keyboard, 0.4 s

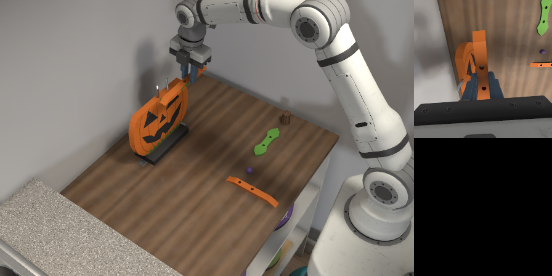R -50 913 1102, -7 100 5, 82 8 -56, 19. Base. Camera 1168, 0 73 68, 100 0 0

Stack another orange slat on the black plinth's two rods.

> a63 r27 s9 j1 x10
